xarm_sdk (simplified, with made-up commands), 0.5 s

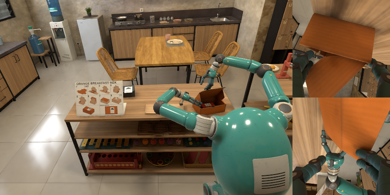R 561 42 1053, 0 42 -91, -99 -12 -5, 62, tips 0 -41 146, 12 37 145, -12 40 147. L 582 86 894, -3 -86 -51, 97 9 -21, 113, tips 0 64 147, 12 -64 149, -12 -68 148. Base. Camera -696 617 1813, 84 -7 -54, -12 -99 -6
right.set_servo_cartesian([560.9, 42.0, 1052.6, -176.5, 24.3, -81.5])
right.set_gripper_position(417)
right.move_thumb(0.0, -40.6, 145.9)
right.move_index(11.5, 37.1, 145.4)
right.move_middle(-11.5, 39.7, 146.5)
left.set_servo_cartesian([582.3, 85.8, 893.9, -157.4, 56.3, 114.6])
left.set_gripper_position(764)
left.move_thumb(0.0, 64.3, 147.4)
left.move_index(11.5, -64.3, 148.8)
left.move_middle(-11.5, -68.0, 147.6)
base.move(0.0, 0.0, 0.0)

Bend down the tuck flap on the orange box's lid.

right.set_servo_cartesian([555.2, 42.5, 987.6, -189.2, 24.0, -86.7])
right.set_gripper_position(441)
right.move_thumb(0.0, -40.9, 145.9)
right.move_index(11.5, 43.9, 147.4)
right.move_middle(-11.5, 40.0, 146.5)
left.set_servo_cartesian([583.0, 86.7, 895.4, -155.6, 56.0, 115.6])
left.set_gripper_position(536)
left.move_thumb(0.0, 39.0, 149.4)
left.move_index(11.5, -45.3, 150.8)
left.move_middle(-11.5, -47.6, 151.0)
base.move(-0.1, 0.0, 0.0)
